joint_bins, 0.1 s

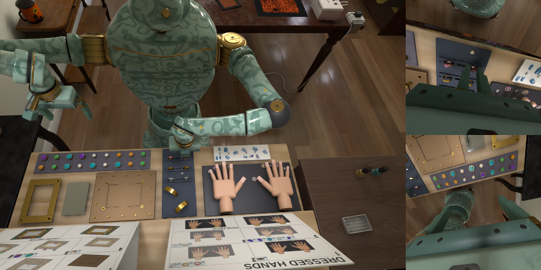R joints 141 70 -93 129 -110 134 -167, 368 -294 1045, 0 0 -100, 0 -100 0, 110. L joints 109 25 -104 119 115 -92 123, 415 66 826, 0 0 -100, -3 100 0, 16. Torso joints 204. Base. Camera 784 75 1682, -47 7 -88, 5 100 5

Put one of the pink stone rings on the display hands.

128 128 128 128 128 128 128 255 128 128 128 128 128 128 128 37 128 128 128 128
